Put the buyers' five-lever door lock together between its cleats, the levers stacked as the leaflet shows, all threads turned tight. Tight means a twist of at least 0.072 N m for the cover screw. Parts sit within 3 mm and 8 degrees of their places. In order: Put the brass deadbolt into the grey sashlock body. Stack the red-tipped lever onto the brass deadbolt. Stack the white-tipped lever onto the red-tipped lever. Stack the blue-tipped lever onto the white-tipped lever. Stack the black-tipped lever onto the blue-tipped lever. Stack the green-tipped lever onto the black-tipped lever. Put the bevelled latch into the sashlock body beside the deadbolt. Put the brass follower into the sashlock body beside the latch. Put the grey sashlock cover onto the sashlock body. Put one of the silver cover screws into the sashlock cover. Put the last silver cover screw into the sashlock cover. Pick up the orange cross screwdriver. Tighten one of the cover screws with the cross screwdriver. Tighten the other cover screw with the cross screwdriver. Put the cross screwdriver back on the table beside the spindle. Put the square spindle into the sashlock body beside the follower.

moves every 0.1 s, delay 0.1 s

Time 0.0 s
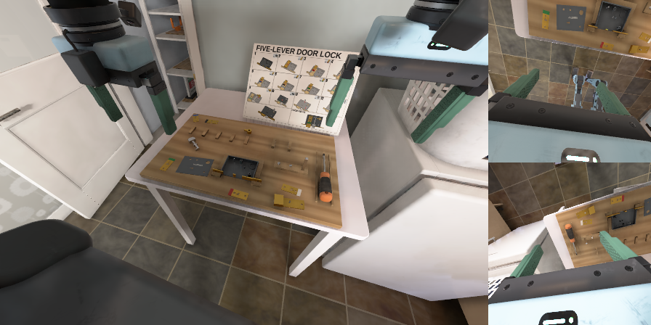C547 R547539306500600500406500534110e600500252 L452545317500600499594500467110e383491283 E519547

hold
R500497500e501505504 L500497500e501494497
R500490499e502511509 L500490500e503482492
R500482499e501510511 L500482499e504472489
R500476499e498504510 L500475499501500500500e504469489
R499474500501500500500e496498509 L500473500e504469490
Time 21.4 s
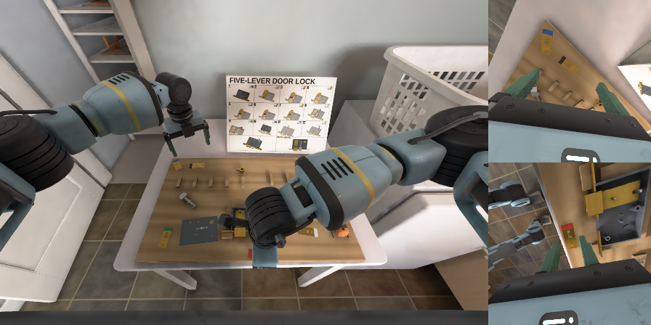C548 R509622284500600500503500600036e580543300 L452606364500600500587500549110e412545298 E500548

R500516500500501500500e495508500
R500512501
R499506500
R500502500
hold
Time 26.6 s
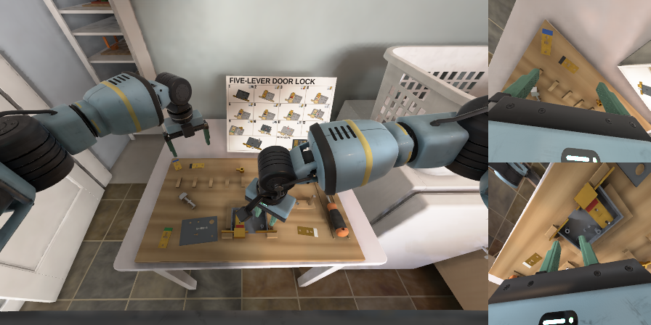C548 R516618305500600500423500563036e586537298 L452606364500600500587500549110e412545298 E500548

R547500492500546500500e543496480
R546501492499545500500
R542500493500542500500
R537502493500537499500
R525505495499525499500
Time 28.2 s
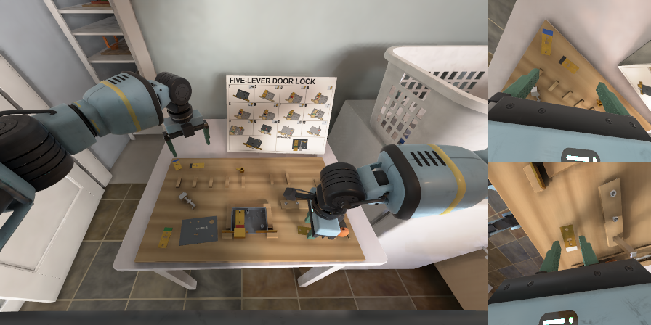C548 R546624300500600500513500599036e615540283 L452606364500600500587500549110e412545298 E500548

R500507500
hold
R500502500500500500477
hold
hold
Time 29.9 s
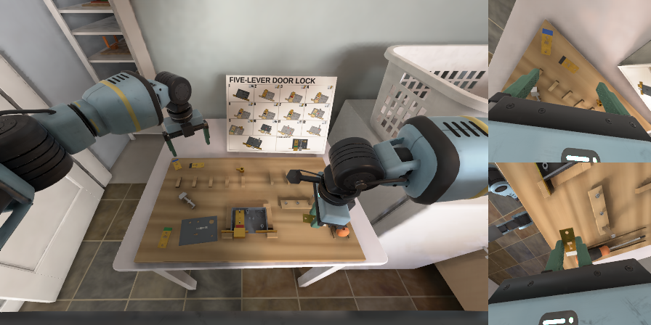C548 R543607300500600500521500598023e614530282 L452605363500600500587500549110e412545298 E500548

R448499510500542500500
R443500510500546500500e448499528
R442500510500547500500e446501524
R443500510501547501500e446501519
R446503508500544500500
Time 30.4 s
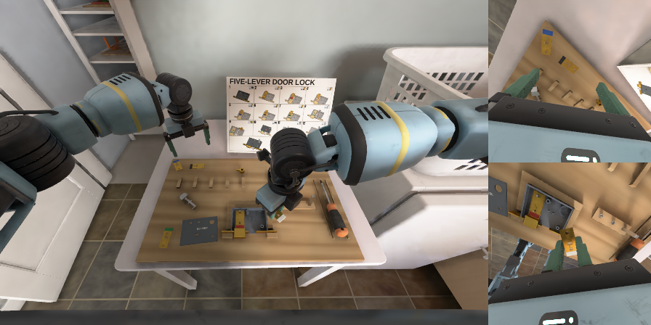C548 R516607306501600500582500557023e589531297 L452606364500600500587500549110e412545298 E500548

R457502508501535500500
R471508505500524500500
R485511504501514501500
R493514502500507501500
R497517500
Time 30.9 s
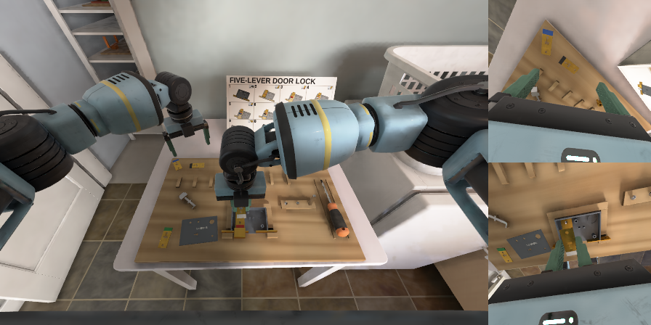C548 R496609309500600500600500504023e570533301 L452606363500600500587500549110e412545298 E500548

R499519500500501500500
R500520500
R500518500
R501514500
R500509500
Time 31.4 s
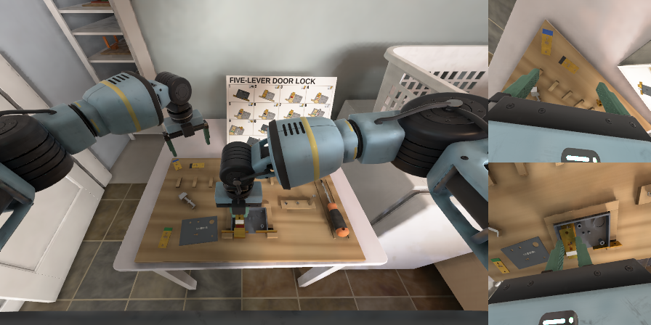C548 R495619309500600499600500501023e568539302 L452606363500600500587500549110e412545298 E500548

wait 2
R500500500
hold
R500501500
R500504500
R500507500
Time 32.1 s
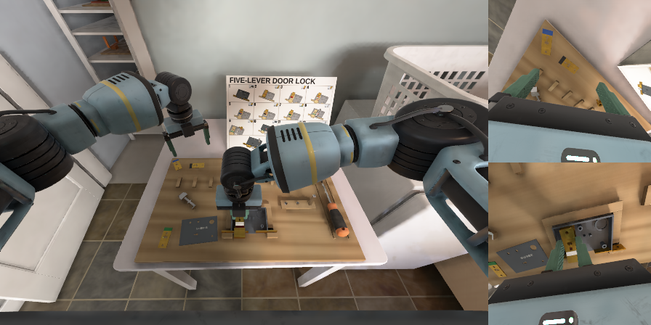C548 R495621309500600500600500501023e568541302 L452606363500600500587500549110e412545298 E500548

R500508500501501500500
R500508500
hold
R500502500
hold
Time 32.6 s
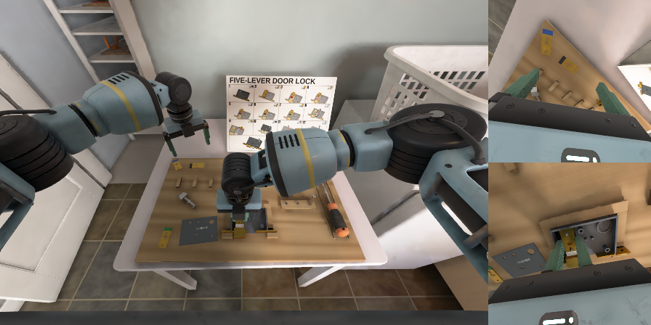C548 R495625309500600500600500500023e567543302 L452606363500600500587500549110e412545298 E500548

hold
R501500500499500500510 L493504501500500500460
R501500500499500500503 L486508502500500500460
L475514503500500500460
R499499500 L468518504500501500460
R500492500 L465520504500501500460e488506496
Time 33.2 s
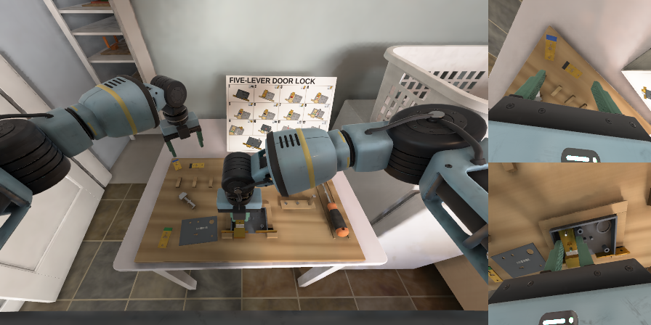C548 R496625309500600500600500500026e567543302 L446609364500600500587500549081e409547297 E500548

R500483500 L470519503500500500469
R500474500e501482500 L479516502
R501469500e504477499 L490515501
R502468501e507479498 L496510501
R506472500e509484498 L499507500
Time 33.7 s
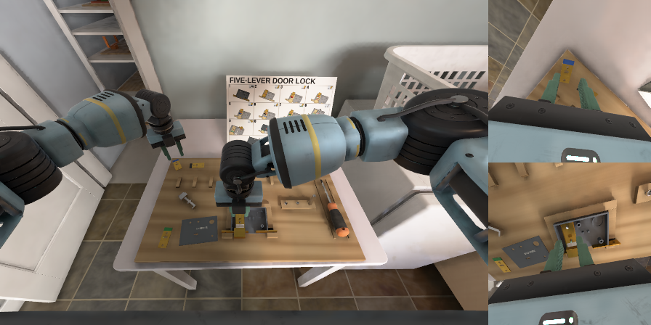C548 R496613309500600500600500500026e569534302 L433620366500600500587500549036e406551295 E500548

R517482499
R530491500
R543496501 L500498501
R552500501
R556501501
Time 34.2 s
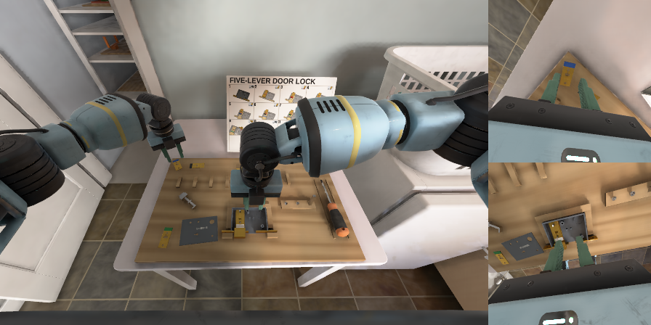C548 R511606309500600500600500500026e587531298 L432621366500600500587500549036e406552295 E500548

R556500500e548495479
R555500500
R555500500
R556501500500500499500
R556500501
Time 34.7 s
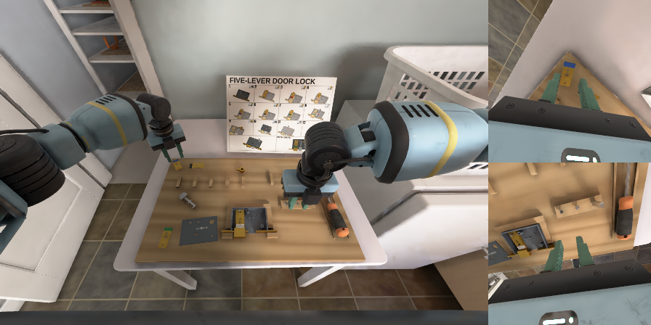C548 R538606309499600500600501500026e609530287 L432621366500600500587500549036e405552295 E500548

R552500500e537501466
R547500500e531500468
R536500500
R525501500
R513502501
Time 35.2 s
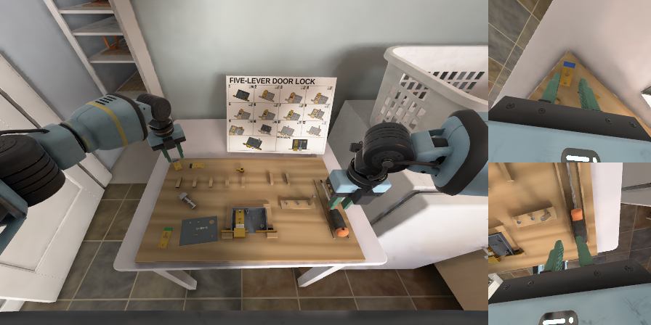C548 R564606309500600500600500500026e627531270 L432621366500600500587500549036e405552295 E500548

R506504501
hold
hold
hold
L500506499
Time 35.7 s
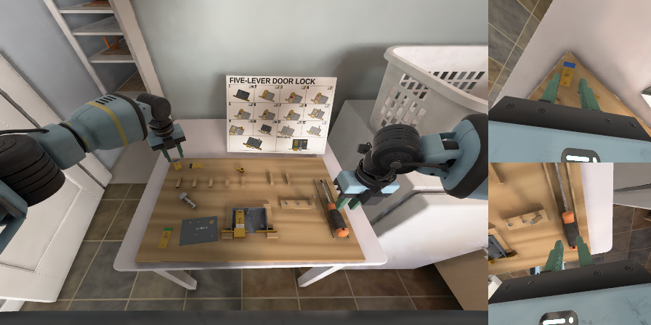C548 R568607309500600500600500500026e629532268 L432621366500600500587500549036e405552295 E500548

L499511497
L498515496
L498515497500501500500
L499513498
L500509499
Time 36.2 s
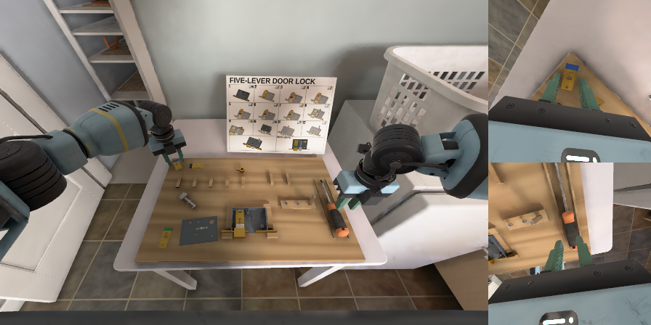C548 R568607309500600500600500500026e629532268 L432626364500600500587500548036e405555294 E500548

L500505500
hold
hold
L500502500500500500477
hold
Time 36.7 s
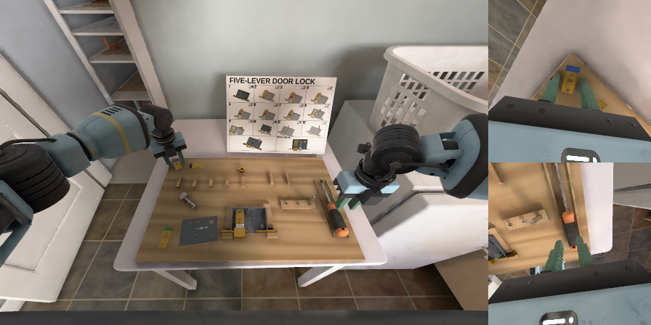C548 R568607309500600500600500500026e629532268 L432628364500600500588500548034e405556294 E500548

hold
L500502500
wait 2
L500493500
L500483500
L501474500500501500500
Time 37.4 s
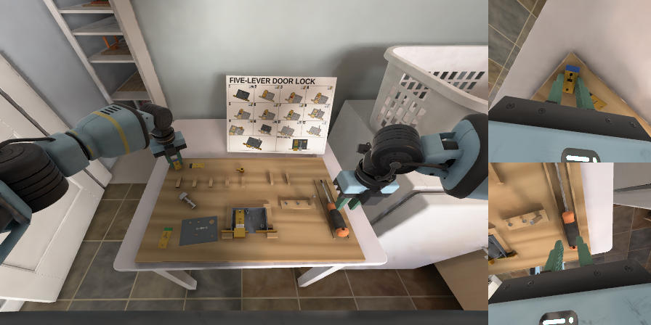C548 R568607309500600500600500500026e629532268 L432626364500600500588500548023e405555294 E500548

L504474497500506500500
L511482490500518500500
L519492483500531500500e491492498
L525498479499541500500e494494498
L528499476499546500500e495497498
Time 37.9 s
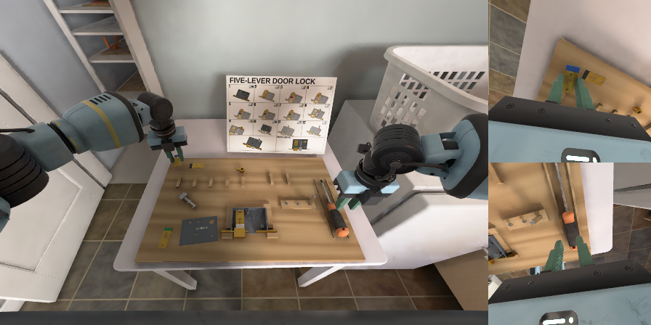C548 R568607309500600500600500500026e629532268 L439617358500600500600500507023e400549293 E500548

L529500474500548500500e496499499
L529500474500548500500e498499499
L530500474499548500500e502499501
L530501475499548500500e504500502
L530501475500549500500e504499502
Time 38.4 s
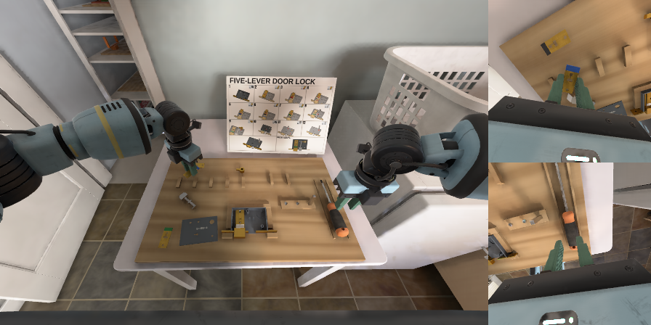C548 R568607309500600500600500500026e629532268 L455617344500600500568500426023e399549292 E500548

L529499475500549500500
L529500474500548500500
L529501474499548500500
L530500474499548500500e513498506
L530500475500548500500e514496506
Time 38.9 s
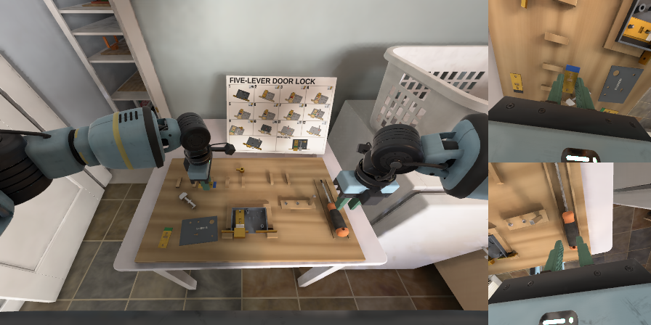C548 R568607309500600500600500500026e629532268 L470617331500600500492500400023e403549294 E500548

L530500475500549500500e515497506
L529500474500549500500e517499506
L529500474500548500500e518499506
L529500475500548500500e520499506
L528500476500546500500e522498506
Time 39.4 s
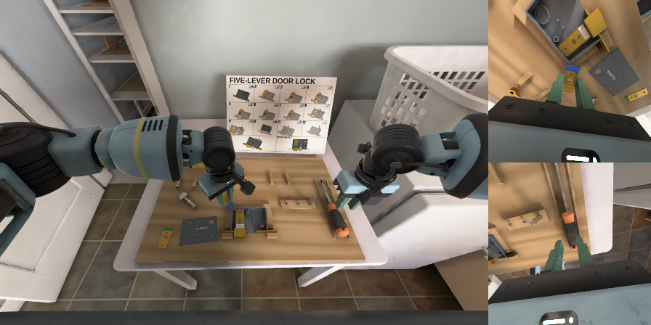C548 R568607309500600500600500500026e629532268 L486617317500600500416500445023e411548297 E500548

L525500478500541500500
L518504484499529500500
L510507491499517500500
L504508496500508500500
L501507499
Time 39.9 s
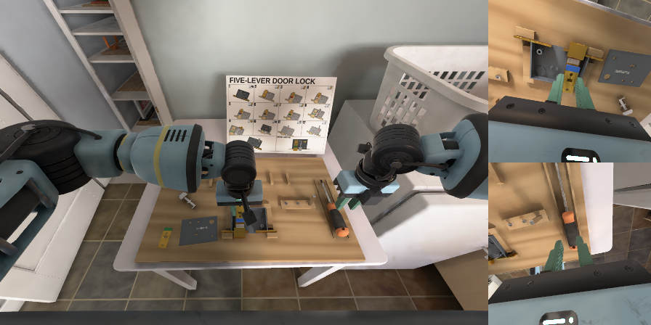C548 R568607309500600500600500500026e629532268 L495619309500600499400500498023e420548299 E500548

L500504500500501500500
L500501500
hold
hold
L499503499
L499505498
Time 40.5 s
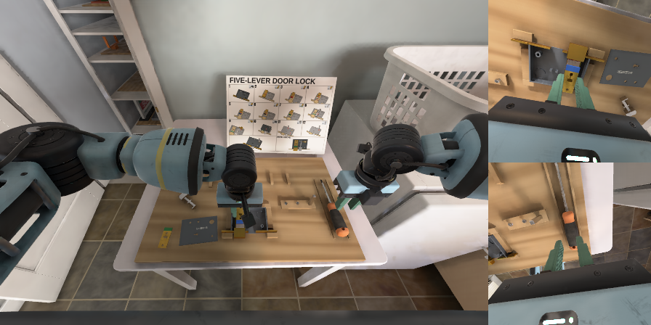C548 R568607309500600500600500500026e629532268 L496620309500600500400500500023e421549299 E500548

L499505498
L498504498
hold
hold
hold
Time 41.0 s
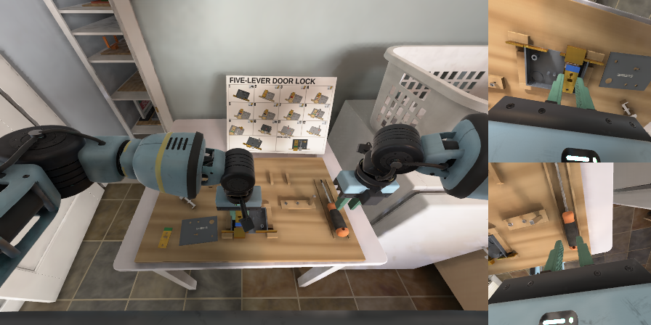C548 R568607309500600500600500500026e629532268 L495623308500600500400500500023e420551299 E500548

hold
L501500500501500499500
L501503500
L500506500
L500506500
L500505500
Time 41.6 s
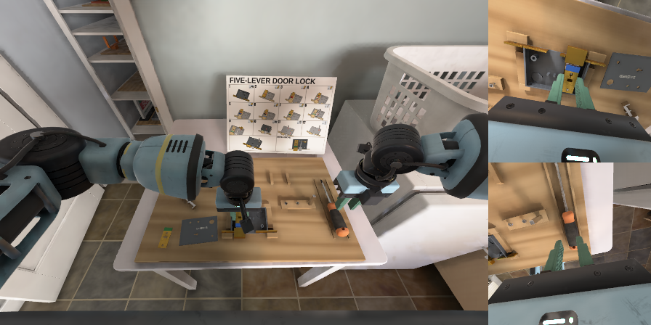C548 R568607309500600500600500500026e629532268 L495624308500600500400500500023e420551299 E500548

L500503500
hold
hold
L500500500500500500510
L500500500500500500503
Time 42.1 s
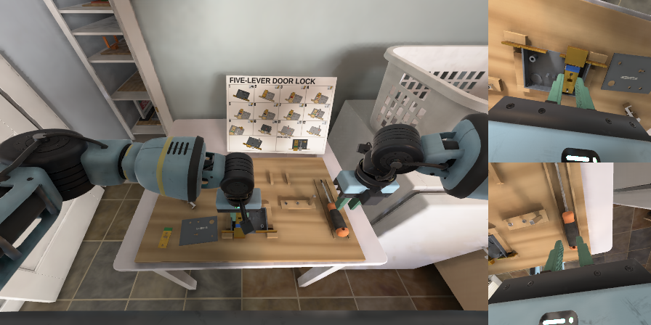C548 R568607309500600500600500500026e629532268 L495625308500600500400500500024e420552299 E500548

L499500500
hold
L500495500
L500486500
L498482503500497500500
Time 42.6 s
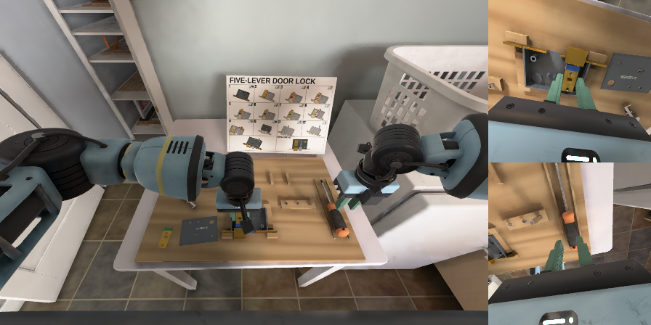C548 R568607309500600500600500500026e629532268 L495624308500600500400500500026e420552299 E500548

L493485509500492500500
L484491520500483500510
L475496532499473500500e482496496
L467499542499465500500e480496495
L464500546500461500500
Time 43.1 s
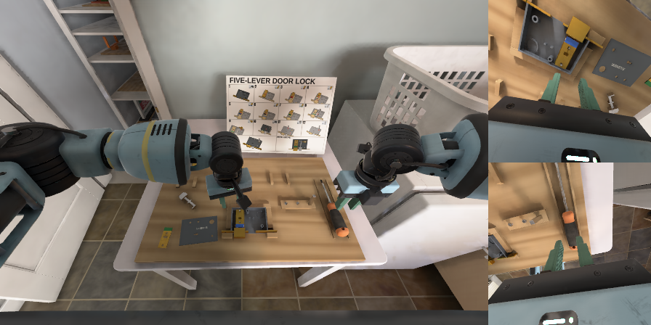C548 R568607309500600500600500500026e629532268 L487618318500600500405500469036e415548298 E500548

L463500547500460500500
L463500547500460500500
L463500548500460500500
L463500548500460500500e500499500
L463499547501460500500e504498502
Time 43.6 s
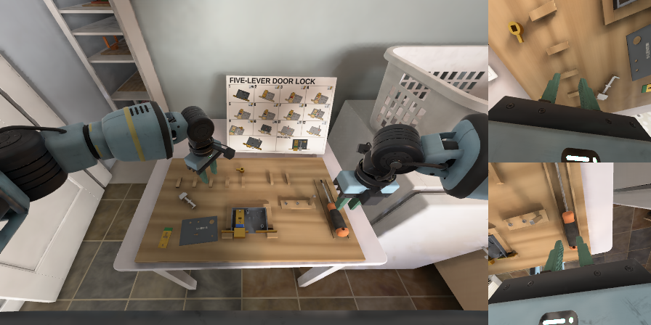C548 R568607309500600500600500500026e629532268 L467618344500600499452499412036e408549296 E500548

L465499545501462500500e509500503
L472503536500469500500
L482507523500480500500
L491509512501490501500
L497509505
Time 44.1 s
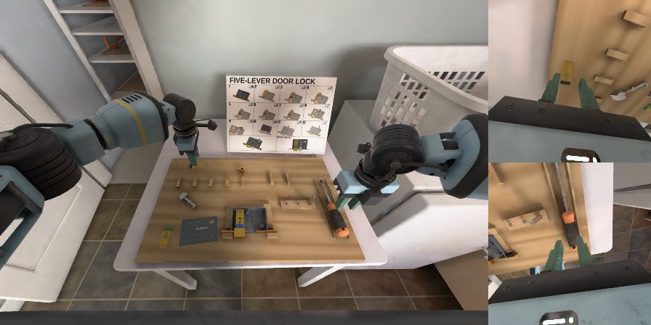C548 R568607309500600500600500500026e629532268 L452620362501600499506499400036e413550297 E500548

L500507501
L500503500500500500500
hold
hold
L501500500
L501504500
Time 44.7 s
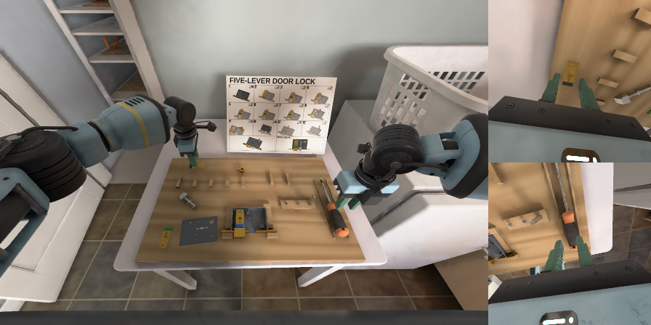C548 R568607309500600500600500500026e629532268 L451622363500600500507500400036e414552298 E500548

L501511500
L500515499
L500515499
L500510500
L500504500
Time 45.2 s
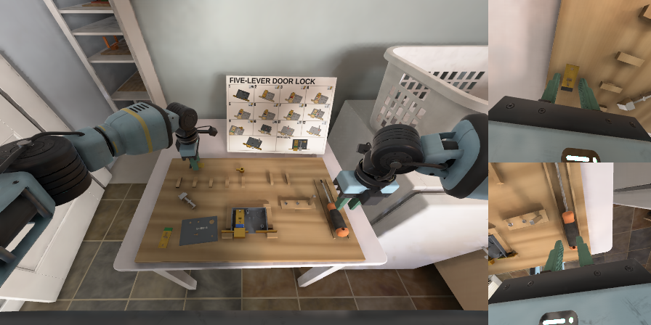C548 R568607309500600500600500500026e629532268 L452628363500600500507500400036e415555297 E500548

L500502500501500500477
hold
hold
L499502502500500500500
hold
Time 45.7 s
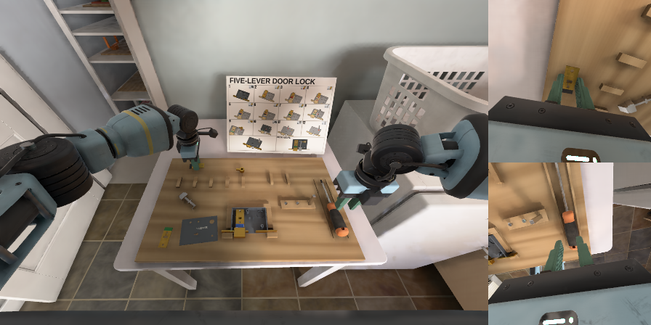C548 R568607309500600500600500500026e629532268 L452628363500600500507500400023e415555297 E500548

hold
hold
L500492500
L500482499
L503476496500497500500
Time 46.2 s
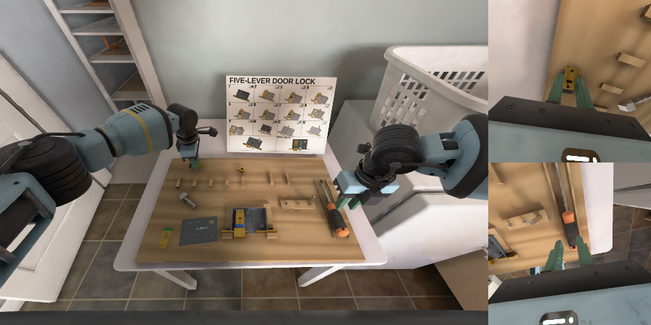C548 R568607309500600500600500500026e629532268 L452626363500600500507500400023e415555297 E500548

L509479489500492500500e490486499
L520487476500481500500e488489498
L528495463499471499500e487495497
L534500456499466499500e491500497
L535500455499465500500e496500498
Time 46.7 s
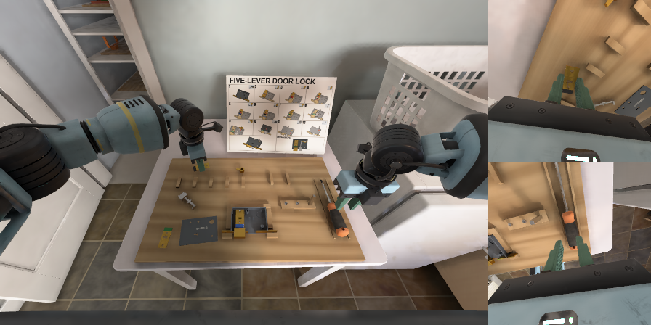C548 R568607309500600500600500500026e629532268 L463619348500600501545501411023e408549296 E500548

L536500454499464500500e501501500
L536501454500464499500e503502501
L537501453500464499500
L537500453499463499500
L536500454499463500500
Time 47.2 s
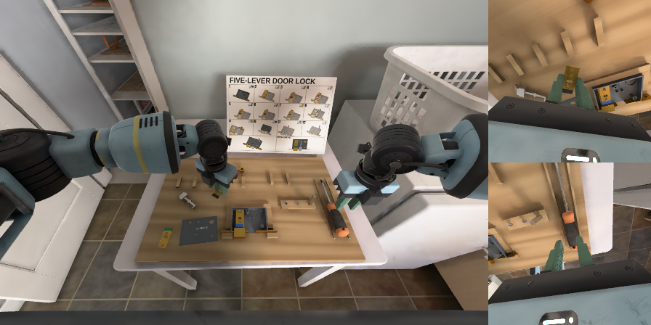C548 R568607309500600500600500500026e629532268 L481619326500600501588500452023e410550296 E500548

L534501456499465500500
L526503466500473500500e519505504
L517506479500483499500
L508508490499491499500
L503508496
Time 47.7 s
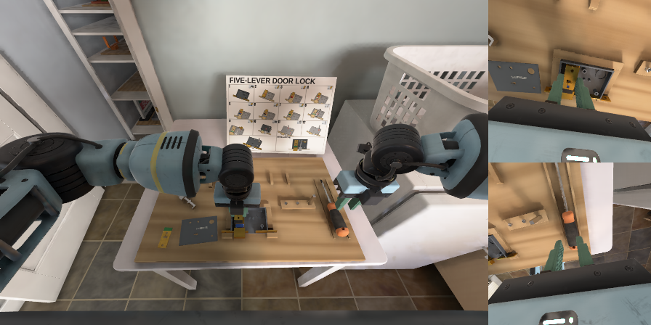C548 R567607309500600500600500500026e629532268 L495620308500600500600500498023e418554298 E500548

L501505499500499500500
L500502500
hold
hold
L500501501
L500503501
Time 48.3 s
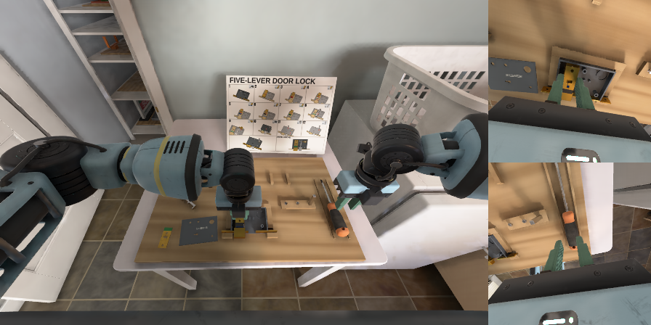C548 R568607309500600500600500500026e629532268 L495622308500600500600500500023e419555298 E500548

L500506501
L500508500
hold
L500502500
hold
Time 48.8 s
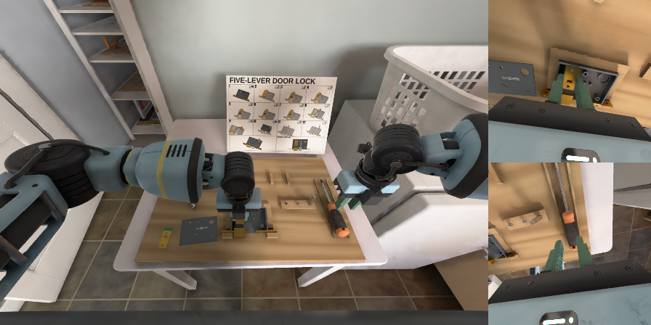C548 R568607309500600500600500500026e629532268 L495625308500600500600500500023e420557298 E500548

hold
L500500500500500500510
L500500500500500500503
L501500500
hold
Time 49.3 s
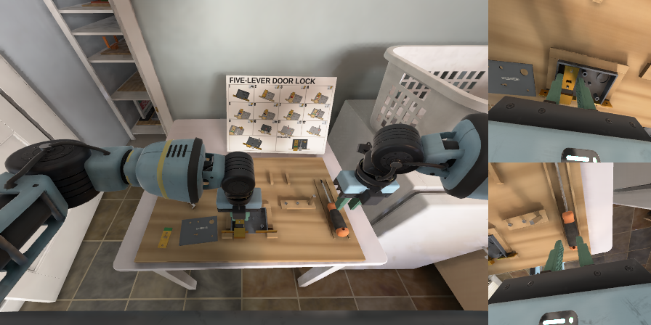C548 R568607309500600500600500500026e629532268 L495625308500600500600500500026e420557298 E500548

L500499500
L500491500
L499483500
L493483498
L484488496500501500510
L469494493e470492493
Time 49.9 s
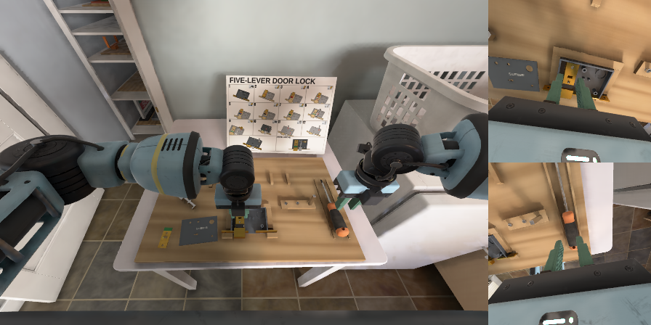C548 R568607309500600500600500500026e629532268 L494620307500600500600500500026e418554298 E500548

L455499490500501500500e457493487
L446500487500502500500e449494481
L443501486
L443500486
L443500486499501501500
